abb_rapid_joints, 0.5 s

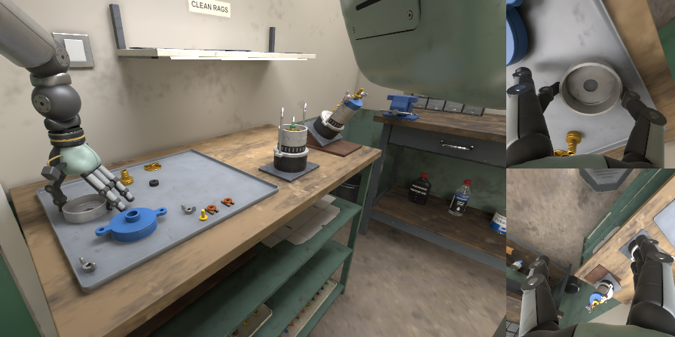R joints 140 36 -123 120 -70 34 79, 449 -183 362, 0 0 -100, 0 100 0, 126, tips 0 -75 145, 23 74 147, 0 74 147, -23 74 147. L joints 98 87 -131 92 -57 -1 9, 353 591 27, -1 0 -100, -6 100 0, 84, tips 0 52 145, 23 -90 140, 0 -50 147, -23 -89 140. Torso joints 832. Base. Camera -153 219 343, 92 -2 -40, -2 -100 2
T_ROB_R: MoveAbsJ [140.4,35.9,-123.2,120.2,-69.6,33.6,78.6], vmax, fine, tool0;
T_ROB_R: g_MoveTo 126.1;
T_ROB_R: Set_thumb [0.0,-75.3,145.1];
T_ROB_R: Set_index [23.0,73.6,146.7];
T_ROB_R: Set_middle [0.0,73.6,146.7];
T_ROB_R: Set_ring [-23.0,73.6,146.7];
T_ROB_L: MoveAbsJ [98.1,86.5,-131.2,91.9,-57.5,-0.6,8.6], vmax, fine, tool0;
T_ROB_L: g_MoveTo 84.0;
T_ROB_L: Set_thumb [0.0,52.0,145.1];
T_ROB_L: Set_index [23.0,-89.5,139.7];
T_ROB_L: Set_middle [0.0,-49.7,146.9];
T_ROB_L: Set_ring [-23.0,-89.3,139.6];
Set_torso [831.9];
Set_base [0.0,0.0,0.0];

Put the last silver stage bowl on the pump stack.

T_ROB_R: MoveAbsJ [140.4,35.9,-123.3,120.1,-69.6,33.6,78.5], vmax, fine, tool0;
T_ROB_L: MoveAbsJ [103.1,86.4,-123.5,101.0,-70.3,-2.9,15.6], vmax, fine, tool0;
T_ROB_L: g_MoveTo 69.4;
T_ROB_L: Set_thumb [0.0,42.6,145.3];
T_ROB_L: Set_index [23.0,-87.8,140.8];
T_ROB_L: Set_middle [0.0,-36.5,146.9];
T_ROB_L: Set_ring [-23.0,-82.7,143.3];
